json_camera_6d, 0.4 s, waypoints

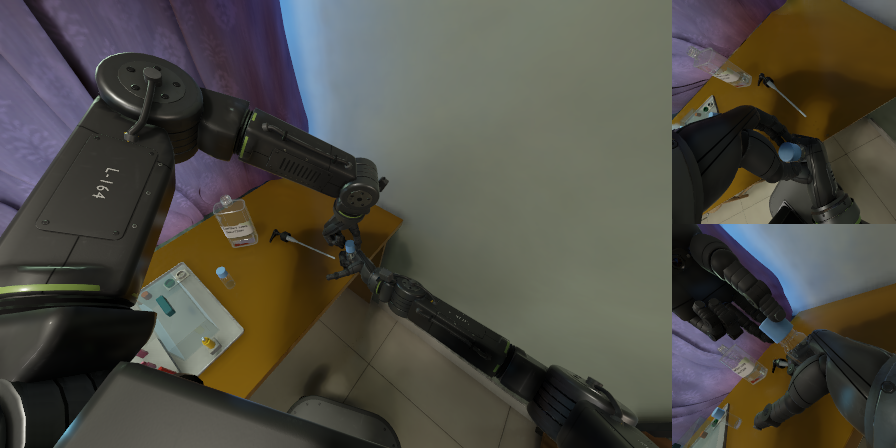R -12 94 621, -99 3 12, 6 -70 71, 28, tips 13 -12 102, 15 28 53, 4 31 58, -8 26 50, -20 32 47. L 33 49 579, 33 78 53, 75 12 -65, 30, tips 13 -18 105, 20 -60 105, 6 -61 105, -8 -34 56, -18 -32 50. Base. Head 14 49. Camera 1396, 0 -66 -75
{"right": {"position": [-0.012, 0.094, 0.621], "rotation": [-0.109, -0.713, -0.693, 0.062, -0.701, 0.711], "gripper": 0.028, "thumb": [0.013, -0.012, 0.102], "index": [0.015, 0.028, 0.053], "middle": [0.004, 0.031, 0.058], "ring": [-0.008, 0.026, 0.050], "little": [-0.020, 0.032, 0.047]}, "left": {"position": [0.033, 0.049, 0.579], "rotation": [0.567, -0.612, 0.551, 0.754, 0.117, -0.647], "gripper": 0.030, "thumb": [0.013, -0.018, 0.105], "index": [0.020, -0.060, 0.105], "middle": [0.006, -0.061, 0.105], "ring": [-0.008, -0.034, 0.056], "little": [-0.018, -0.032, 0.050]}, "base": [0.000, 0.000, 0.000], "head": [0.251, 0.849]}

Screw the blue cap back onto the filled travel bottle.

{"right": {"position": [-0.011, 0.094, 0.621], "rotation": [-0.110, -0.713, -0.693, 0.062, -0.701, 0.711], "gripper": 0.031, "thumb": [0.013, -0.012, 0.102], "index": [0.014, 0.031, 0.049], "middle": [0.004, 0.032, 0.056], "ring": [-0.008, 0.029, 0.047], "little": [-0.017, 0.032, 0.046]}, "left": {"position": [0.033, 0.050, 0.579], "rotation": [0.578, -0.606, 0.547, 0.747, 0.123, -0.653], "gripper": 0.016, "thumb": [0.013, -0.024, 0.105], "index": [0.020, -0.054, 0.105], "middle": [0.006, -0.055, 0.105], "ring": [-0.008, -0.034, 0.055], "little": [-0.018, -0.032, 0.050]}, "base": [0.000, 0.000, 0.000], "head": [0.248, 0.848]}
